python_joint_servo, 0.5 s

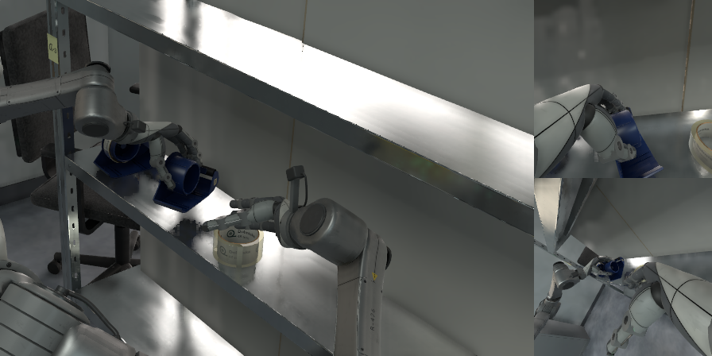R joints 42 48 -23 104 -73 64 -126, 514 -54 203, -51 81 -29, 85 43 -30, 104, tips 9 -10 133, 25 112 135, 7 113 135, -11 113 131. L joints 43 67 -28 112 -133 65 -107, 663 259 104, 32 -34 -88, -93 -31 -21, 65, tips 12 -11 134, 26 -91 135, 7 -92 135, -11 -94 131. Torso joints 623. Camera -201 -892 849, 61 64 -46, 74 -66 7
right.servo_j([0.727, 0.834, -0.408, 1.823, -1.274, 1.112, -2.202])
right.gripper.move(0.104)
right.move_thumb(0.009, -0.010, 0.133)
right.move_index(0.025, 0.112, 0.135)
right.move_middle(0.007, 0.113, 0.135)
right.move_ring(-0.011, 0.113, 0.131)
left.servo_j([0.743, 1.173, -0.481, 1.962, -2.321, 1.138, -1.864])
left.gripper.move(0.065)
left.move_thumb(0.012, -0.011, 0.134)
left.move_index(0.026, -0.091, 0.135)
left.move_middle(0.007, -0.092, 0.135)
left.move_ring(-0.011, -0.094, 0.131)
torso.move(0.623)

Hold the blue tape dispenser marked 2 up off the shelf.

right.servo_j([0.760, 0.749, -0.462, 1.673, -1.184, 1.228, -2.344])
left.servo_j([0.716, 1.211, -0.428, 1.954, -1.905, 1.067, -2.088])
left.gripper.move(0.050)
left.move_thumb(0.017, -0.067, 0.115)
left.move_index(0.023, -0.056, 0.127)
left.move_middle(0.006, -0.071, 0.130)
left.move_ring(-0.011, -0.087, 0.131)
